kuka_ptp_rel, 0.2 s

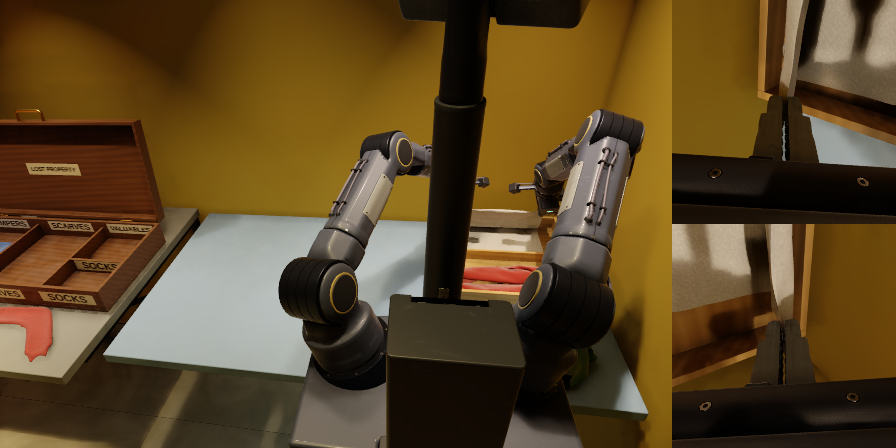R joints 9 55 -5 71 -43 23 -73, 694 -345 897, 51 -15 -85, 86 7 50, 2. L joints -24 77 2 51 -49 41 -37, 697 -71 898, 50 -1 -86, -86 1 -50, 2. Torso joints 565. Base. Camera -484 46 1634, 81 17 -56, 16 -99 -7

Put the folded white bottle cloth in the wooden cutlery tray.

R: PTP_REL {A1 -0.71, A2 -0.32, A3 -1.71, A4 2.30, A5 -0.59, A6 -1.59, A7 1.70}
R: GRIP(2.6)
L: PTP_REL {A1 -0.62, A2 -0.59, A3 -0.98, A4 2.88, A5 -0.48, A6 -1.26, A7 2.20}
L: GRIP(4.9)
